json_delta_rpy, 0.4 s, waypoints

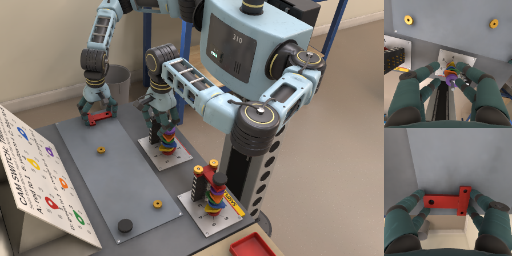R 424 -272 21, 0 0 -100, 100 -9 0, 81, tips 20 -50 131, 19 47 131, -19 46 131, -19 -44 131. L 367 16 162, 0 -1 -100, 14 -99 1, 28, tips 19 22 131, 19 -22 132, -19 -23 132, -19 22 131. Camera 853 699 887, -50 -56 -65, -79 60 9

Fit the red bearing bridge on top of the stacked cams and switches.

{"right": {"position": {"x": -11.8, "y": 34.1, "z": 50.0}, "rotation": {"roll": 0.1, "pitch": -0.2, "yaw": -6.4}, "grip": 0.60, "thumb": {"thumb_x": -0.8, "thumb_y": 8.4, "thumb_z": 1.5}, "index": {"index_x": 0.0, "index_y": -7.7, "index_z": 1.0}, "middle": {"middle_x": 0.0, "middle_y": -7.1, "middle_z": 0.7}, "ring": {"ring_x": 0.0, "ring_y": 3.8, "ring_z": 0.1}}, "left": {"position": {"x": 58.7, "y": 93.5, "z": -40.0}, "rotation": {"roll": 0.4, "pitch": 0.0, "yaw": 18.2}, "grip": 0.26, "thumb": {"thumb_x": 0.0, "thumb_y": -1.1, "thumb_z": 0.0}, "index": {"index_x": 0.0, "index_y": -0.1, "index_z": -0.1}, "middle": {"middle_x": 0.0, "middle_y": 0.0, "middle_z": -0.1}, "ring": {"ring_x": 0.0, "ring_y": -0.7, "ring_z": -0.1}}}
